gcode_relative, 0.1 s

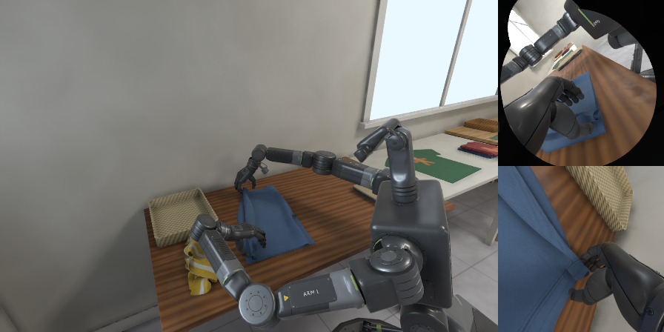R 765 -224 39, 7 -33 -94, 65 73 -21, 50, tips 15 15 125, 21 80 125, 4 79 125, -12 80 122, -28 82 109. L 511 145 41, -24 -30 -92, 58 72 -39, 50, tips 15 -14 124, 21 -80 125, 4 -79 125, -13 -80 122, -28 -82 109. Base. Camera 137 755 701, 48 -77 -41, -86 -51 -5

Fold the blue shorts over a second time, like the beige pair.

T1 G91 G1 X1.8 Y2.3 Z2.5 A1.3 B-1.7 C0.6 S49.9
T2 G91 G1 X2.3 Y2.7 Z3.0 A0.9 B-0.9 C0.1 S50.8
